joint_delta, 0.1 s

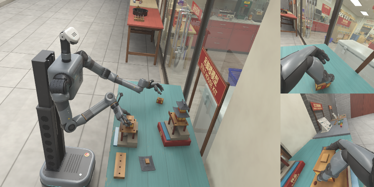R joints 6 9 -42 108 -51 -96 140, 535 -135 180, 79 3 -61, 4 -100 1, 87, tips 17 -3 124, 29 101 125, 6 99 125, -14 42 57. L joints 34 34 -31 58 -13 -42 140, 789 393 126, 77 -20 -61, -25 -97 -1, 47, tips 17 -15 123, 26 -78 124, 6 -78 125, -13 -40 67. Torso joints 708. Base. Camera 561 -1429 1273, 2 84 -55, 99 5 11

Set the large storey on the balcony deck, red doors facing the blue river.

R501499501502500498497501t500499500i500500500m500502500r500499501 L500500500499500500500501t500500500i500500500m500500500r500500500 B500500500
